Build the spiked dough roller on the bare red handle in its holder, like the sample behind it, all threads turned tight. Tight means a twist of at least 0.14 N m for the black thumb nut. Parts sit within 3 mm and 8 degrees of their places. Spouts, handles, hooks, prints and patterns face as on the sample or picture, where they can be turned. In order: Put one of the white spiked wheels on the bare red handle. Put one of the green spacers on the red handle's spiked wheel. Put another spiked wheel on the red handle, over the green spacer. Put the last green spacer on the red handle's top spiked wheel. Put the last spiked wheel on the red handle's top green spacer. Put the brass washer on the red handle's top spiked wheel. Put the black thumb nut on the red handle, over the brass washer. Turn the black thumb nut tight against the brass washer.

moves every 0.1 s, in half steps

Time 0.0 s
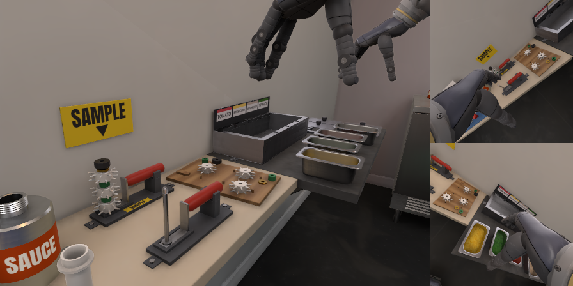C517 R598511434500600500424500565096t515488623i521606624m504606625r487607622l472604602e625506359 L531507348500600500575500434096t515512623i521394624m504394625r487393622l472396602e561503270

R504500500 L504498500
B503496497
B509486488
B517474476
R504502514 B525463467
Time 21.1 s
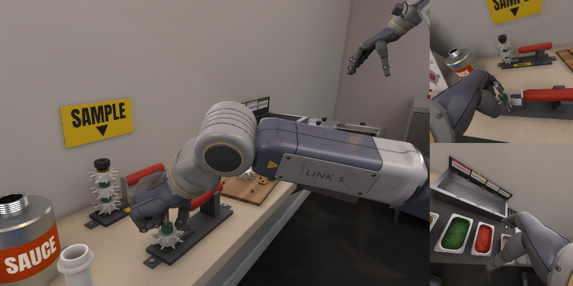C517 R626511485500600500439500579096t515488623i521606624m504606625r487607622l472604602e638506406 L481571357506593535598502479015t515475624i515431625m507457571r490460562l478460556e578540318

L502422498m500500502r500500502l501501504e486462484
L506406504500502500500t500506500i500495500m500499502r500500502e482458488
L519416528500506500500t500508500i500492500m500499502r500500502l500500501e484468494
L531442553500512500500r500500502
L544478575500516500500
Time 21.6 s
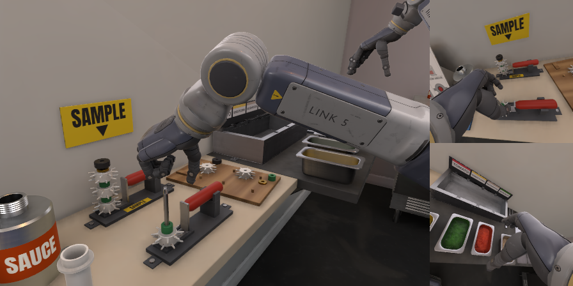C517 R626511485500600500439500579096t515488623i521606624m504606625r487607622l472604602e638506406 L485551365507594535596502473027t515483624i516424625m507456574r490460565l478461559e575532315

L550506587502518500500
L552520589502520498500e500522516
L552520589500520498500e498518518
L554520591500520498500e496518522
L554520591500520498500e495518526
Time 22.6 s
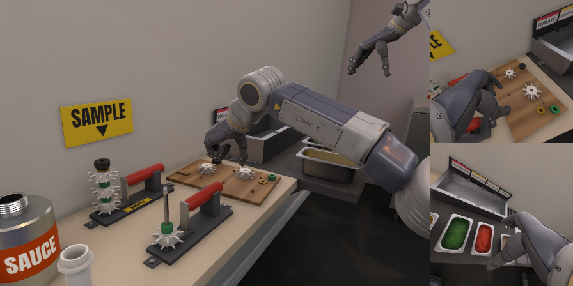C517 R626511485500600500439500579096t515488623i521606624m504606625r487607622l472604602e638505406 L513562414522593530580501440028t515483624i515423625m507456574r490460566l478461559e573541328

L550522583500518498500e487508538
L544526575500516500500e491510536
L537528563500514500500e493510532
L527528543502510500500
L517522524
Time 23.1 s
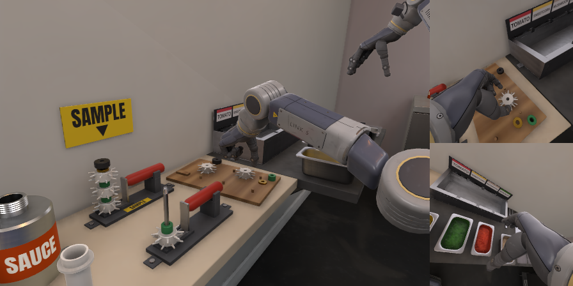C517 R626511485500600500439500579096t515488623i521606624m504606625r487607622l472604602e638506406 L522569430526593527572500430028t515483624i516423625m507456574r490460566l478461559e571544336

L510514510500502500500
L506508504
hold
L502500500
hold
hold
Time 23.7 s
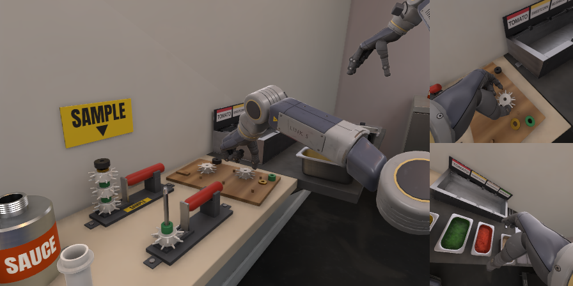C517 R626511485500600500439500579096t515488623i521606624m504606625r487607622l472604602e638506406 L523572432526593526571500430028t515483624i516423625m507456574r490460566l478461559e571545337

L502510498
L502520498
L502522500
L502518500t500495500i500504500
L502514500t500489500i500511500
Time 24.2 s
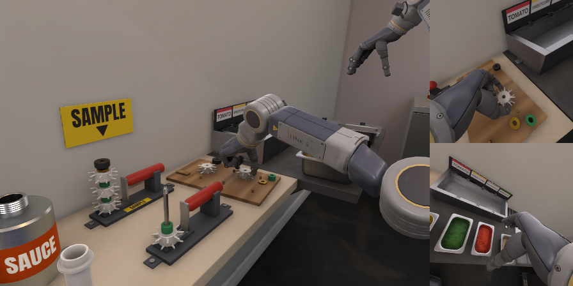C517 R626511485500600500439500579096t515488623i521606624m504606625r487607622l472604602e638506406 L523577431526593526571500430025t515481624i516425625m507456574r490460566l478461559e573547338

L502508500t500495500i500506500
L502504500t500494499i500504499m500500499r500500499
Lt501490498i501508498m500500497r500500497l501499498
Lt501487498i501511498
Lm500500497r500500497l501499497
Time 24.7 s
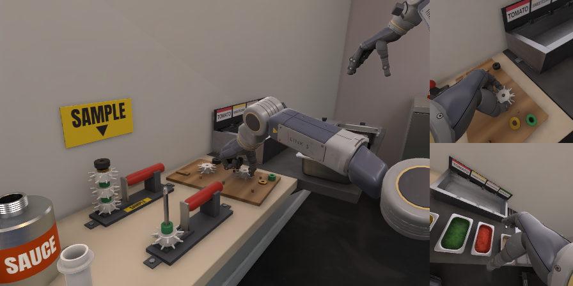C517 R626511485500600500439500579096t515488623i521606624m504606625r487607622l472604602e638506406 L523578431526593526571500430015t516474624i516431625m507456571r490460563l479460558e573548338

Lt500490498m500500497r500500497
Lt500489497i501511497m500500497l500500498
L502496500m500500497r500500497l500500498
L502476500m500500497l500500498
L502450496e484478494
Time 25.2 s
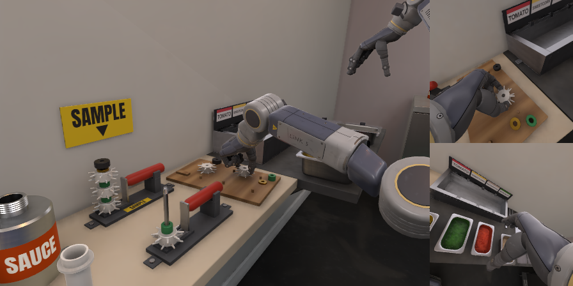C517 R626511485500600500439500579096t515488623i521606624m504606625r487607622l472604602e638506406 L523575431526593526571500430015t515474624i515431625m507456567r490460559l479460554e573547338

L494428480500496500500i501511498m500500497r500499497l500499498e482468484
L481418460500492500500e484466478
L469434437500486500500e493474470
L458456419500482500500m500499498r500499499l500499498e505484462
L452470411500482500500e511488462
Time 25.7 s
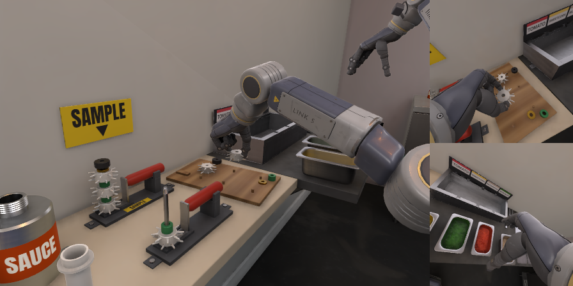C517 R626511485500600500439500579096t515488623i521606624m504606625r487607622l472604602e638506406 L514559416523593529579500439015t515473624i515431625m507456563r490458557l478459552e570540331

L452476409500482500500e511488464
L452476409500480500500r499499499e511488466
L454476409500480500500e509486470
L454476407500480500500e507484472
L452476407500480500500e505482474
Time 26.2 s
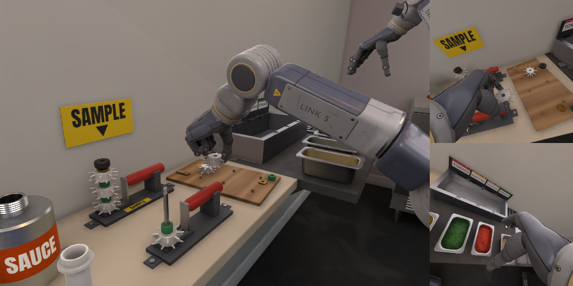C517 R626511485500600500439500579096t515488623i521606624m504606625r487607622l472604602e638506406 L502553394518593533588500453015t515473624i515431625m507455563r490457556l478458551e573537321

L452478409500480500500e502478478
L452476411498482502500
L454478411498482502500
L456478413500482500500
L460484421500482500500
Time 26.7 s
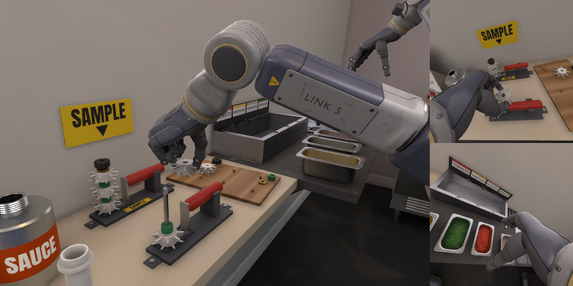C517 R626511485500600500439500579096t515488623i521606624m504606625r487607622l472604602e638506406 L487547367511593536596500470015t515473624i515431625m507455563r489457556l478458551e573531316

L464488431498484500500e496476490
L475496449498488502500e498484492
L485502466500492502500e498492496
L494506484
L498504494
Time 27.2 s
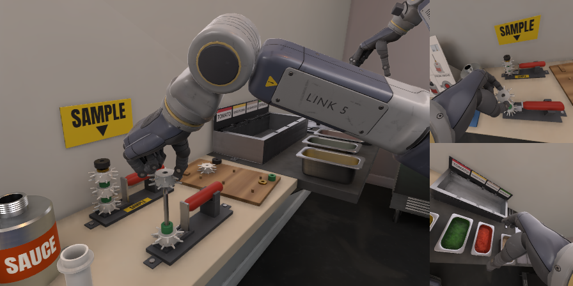C517 R626511485500600500439500579096t515488623i521606624m504606625r487607622l472604602e638506406 L481548357508593536598500478015t515473624i515431625m507455563r489457556l478458551e573528315

L502502498
hold
hold
hold
L504504500
L504512500
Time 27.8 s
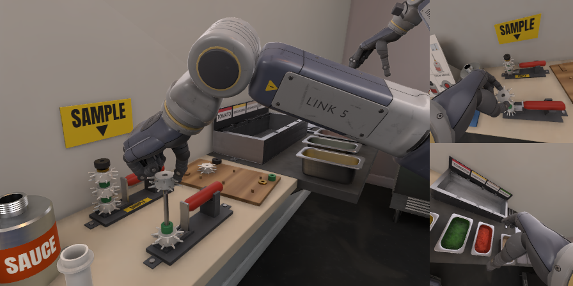C517 R626511485500600500439500579096t515488623i521606624m504606625r487607622l472604602e638506406 L481549357508593536598500478015t515473624i515431625m507455563r489457556l478458551e573528315

L504518500502500500500
L504522500
L504532500
L504546500
L502558500
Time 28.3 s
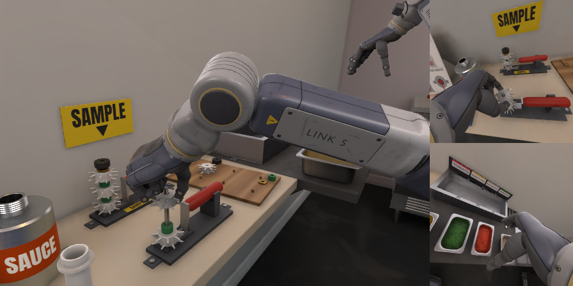C517 R626511485500600500439500579096t515488623i521606624m504606625r487607622l472604602e638506406 L481559357508592537598500478015t515473624i515431625m507455563r489457556l478458551e575533316

L502556500t500492498i502509498
L504542500t500497500i501503500
L504524500t500501500i500499500
L504510500t500502500i499498500
Lt500503500i499497500
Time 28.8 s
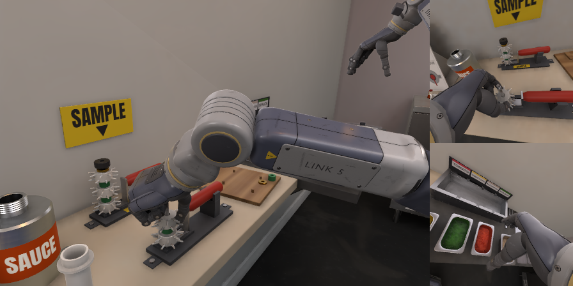C517 R626511485500600500439500579096t515488623i521606624m504606625r487607622l472604602e638506406 L481567357508592537598500478018t515475624i515429625m507455563r489457556l478458551e577538318

Lt500504500i500496500
Lt500512500i500490500m500501505r500500503l500502504
Lt500510500i500490500m500501506r500501504l500501503
Lt500507500i500494500m500500506r500502507l501502506
L502496500t500502500i501500500m500500506r500501504l501500503
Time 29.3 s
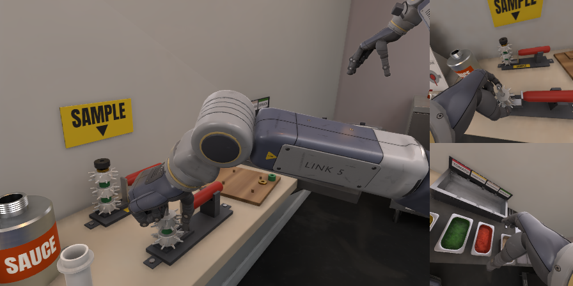C517 R626511485500600500439500579096t515488623i521606624m504606625r487607622l472604602e638506406 L481568357508593537598500478034t515486624i515419626m507456569r490459561l478460556e577538318

L502492500i500502500m500500505r500499504l500500503
L502474500r500500502l500500502e496484492
L504450502t500495500i500504500m499500502r500501503l501501503
L508424506i500505500
L516412516500504500500t500495500i500505500m500500501
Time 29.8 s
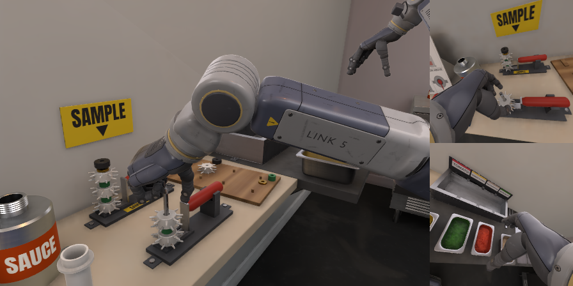C517 R626511485500600500439500579096t515488623i521606624m504606625r487607622l472604602e638506406 L482555358508593537598500478027t515482624i515424626m506456574r490460566l479461559e576534316

L537442539500510500500t500496500i500506500
L560482567500516500500t500496500i500505500e512512496
L570510578500520500500t500496500e518526500
L570518580500522500500i500504499e516532506
L570520578500520500500t501493499i501508498m500500498r500500498l500499498e512532512
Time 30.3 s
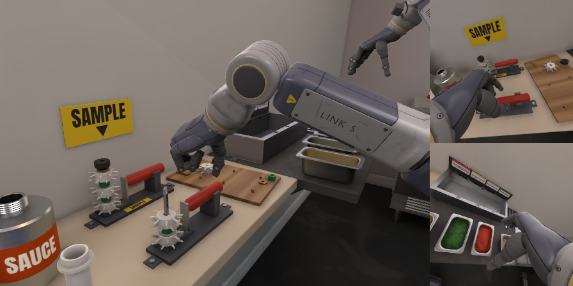C517 R626511485500600500439500579096t515488623i521606624m504606625r487607622l472604602e638506406 L498554376514593535593500462019t515477624i515430625m507456574r490460566l479461560e578537315

L570518578500520500500t500499500i500501500m499500500r500500501l500499500e512530514
L570518578500520500500i500498501m500500501r500500501l500500501e508526516
L570520580500520498500m500500501e506524516
L570520580500520498500e504522518
L570518578500520500500e502522522
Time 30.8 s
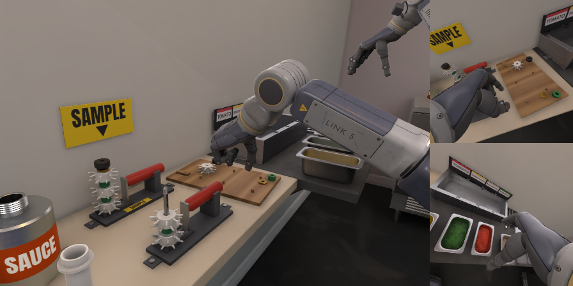C517 R626511485500600500439500579096t515488623i521606624m504606625r487607622l472604602e638506406 L516559398520593531584500446018t515476624i515430626m506456574r490460566l478461560e581544319

L570518578500520500500e500520522
L570520578502520500500e497518524
L568520576500520500500e497516526
L566522573500518500500e495514530
L560526567500516500500e497514528
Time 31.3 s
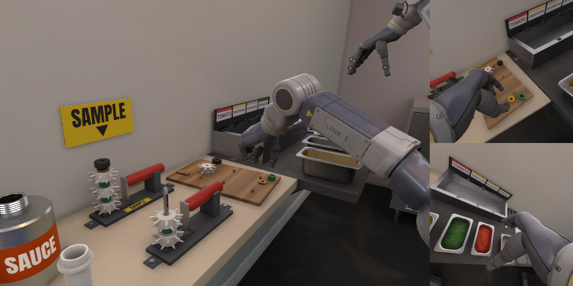C517 R626511485500600500439500579096t515488623i521606624m504606625r487607622l472604602e638505406 L534566419525593527573500432018t515476624i515430626m506456574r490460566l478461560e580549326

L551528557500514500500
L535526539500510500500
L520522522502506500500
L510516510
L506510504
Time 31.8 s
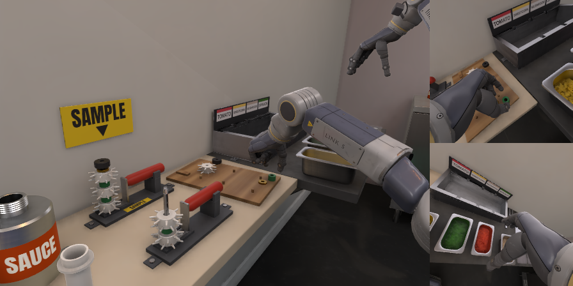C517 R626511485500600500439500579096t515488623i521606624m504606625r487607622l472604602e638506406 L541572426527593526568500427018t515476624i515430626m506456574r490460566l478461560e581552330

hold
hold
hold
L502512498
L504524498
L504526500
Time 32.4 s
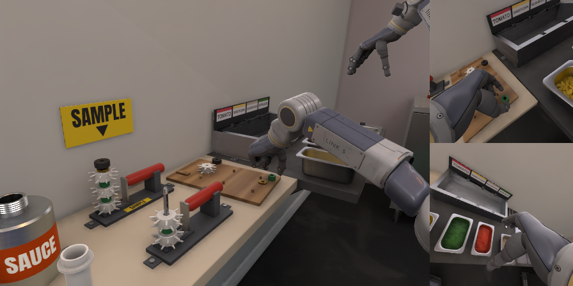C517 R626511485500600500439500579096t515488623i521606624m504606625r487607622l472604602e638506406 L541575426527593526568500427018t515476624i515430626m506456574r490460566l478461560e583554331

L502522500t500495500i500505500
L502516500t500494500i500506500
L502510498i500506500
Lt500495500i500506500
Lt500496500
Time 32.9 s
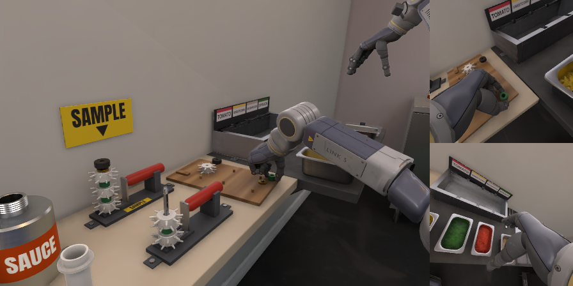C517 R626511485500600500439500579096t515488623i521606624m504606625r487607622l472604602e638506406 L541579426527593526568500427009t515470624i516436626m506456574r490460566l478461560e585556331

Lt500500499i500503499
Lt500496499i501507498m500500499r500500499l500500499
Lt501491497i502511496m500500497r500500497l501500497
Lt501487496i502512496
L502494500t501487496m500500497r500500497l501499497
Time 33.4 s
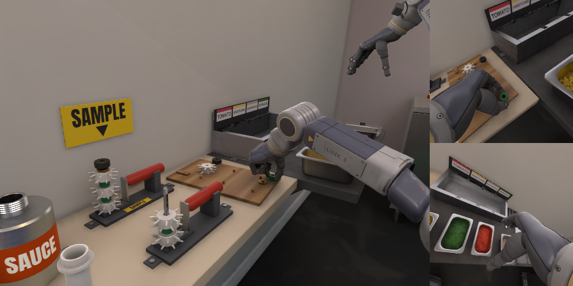C517 R626511485500600500439500579096t515488623i521606624m504606625r487607622l472604602e638506406 L541579426527593526568500427006t515470624i516440625m506456572r490460564l479461558e585556331

L502474500m500500497r500500497l501499497e482484496
L500448496m500500497
L486428480500496500500m500500497r500500497l500500498
L469420461500490500500m500500497r500500497l500500498
L451436439500486500500
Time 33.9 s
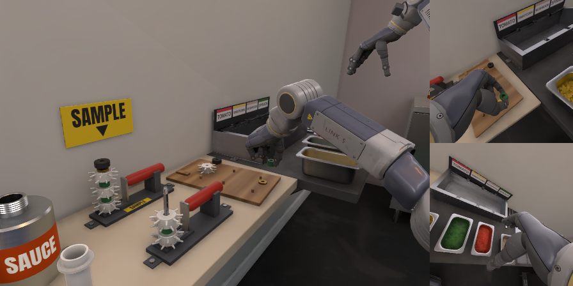C517 R626511485500600500439500579096t515488623i521606624m504606625r487607622l472604602e638506406 L537565422526593527571500430006t515469624i516440625m507456567r490460560l479460554e579550328

L438458423500482500500m500500497r500499497l500499498e495474468
L432472416500480500500e501478466
L432476416500480500500m500500497l500499498e503480472
L432478418500480500500e501480476
L432478418500478500500m500499498r500499499l500499499e498478478
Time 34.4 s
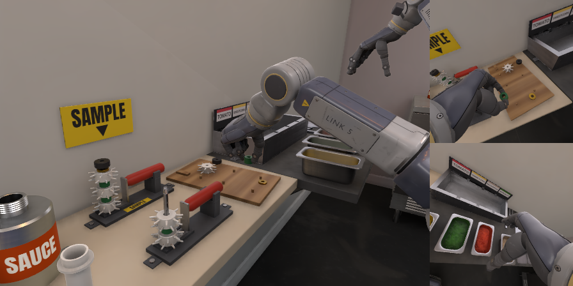C517 R626511485500600500439500579096t515488623i521606624m504606625r487607622l472604602e638505406 L519557400521593531583500444006t515469624i516440625m507456564r490459557l478459551e580544320

L432478416498478500500e496478480
L432478416498480500500e492474484
L430476416500480502500t502488497r500498499e490472486
L432476418500480502500e488470488
L434478419500478500500e486468490
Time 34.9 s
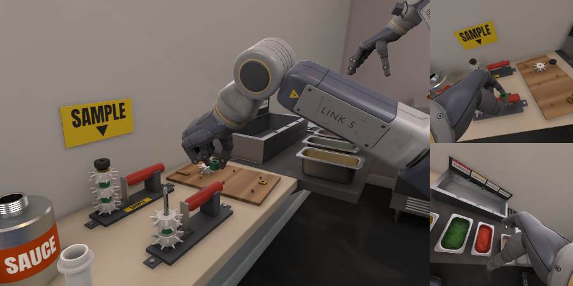C517 R626511485500600500439500579096t515488623i521606624m504606625r487607622l472604602e638506406 L499551378515593534592500461007t515469624i516440625m507455562r490457556l478458551e578536316

L434480419500478500500e484468494
L438482425498482502500e482468498
L447486435498484502500e484472500
L461496453500488502500
L475502469500492502500
